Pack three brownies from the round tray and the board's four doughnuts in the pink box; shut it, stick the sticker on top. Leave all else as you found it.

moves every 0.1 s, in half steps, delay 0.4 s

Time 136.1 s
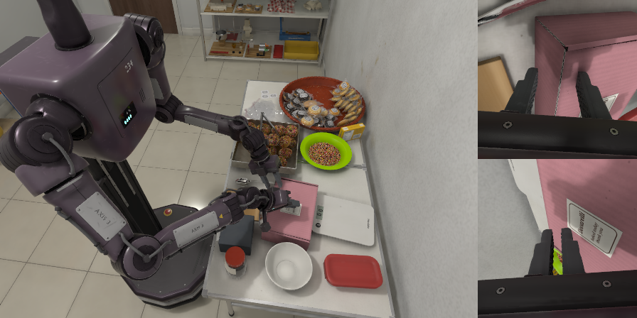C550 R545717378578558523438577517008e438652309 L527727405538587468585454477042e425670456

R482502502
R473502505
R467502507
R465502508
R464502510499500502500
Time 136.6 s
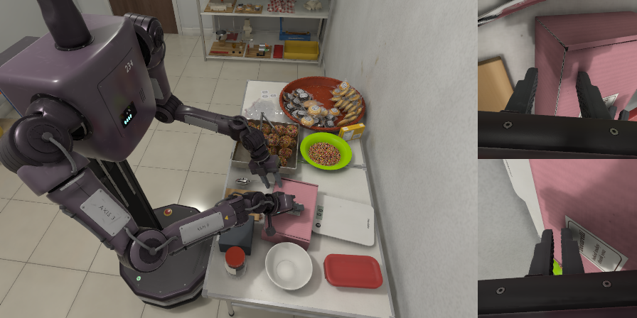C550 R548721377578558523438577517008e440653313 L527727405538587468585454477042e425670456

R464500510
R467500509
R475502506
R483502505
R490502503
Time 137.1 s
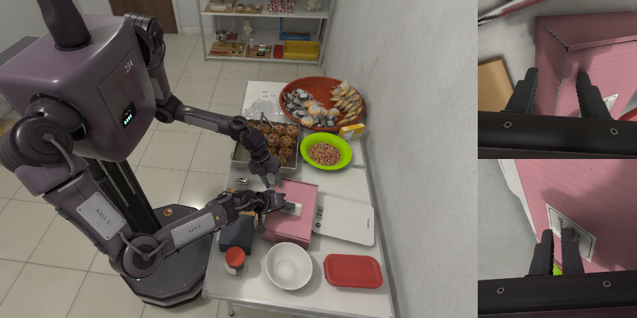C550 R540721379578558523438577517008e436654310 L527727405538587468585454477042e425670456

hold
hold
R496504500
R497506501
hold
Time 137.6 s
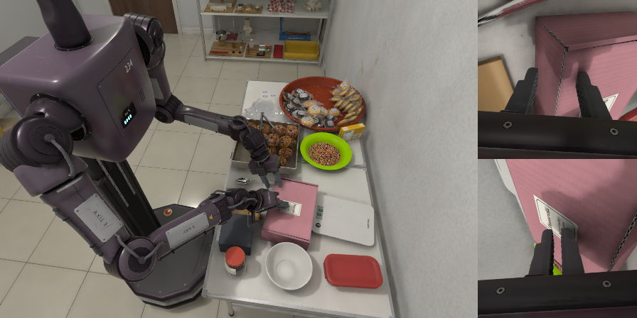C550 R535721380578558523438577517008e434655309 L527727405538587468585454477042e425670456

R497504501 L500504500
R504500500
R512496496
R528496493
R538500489e526490512
R526504493
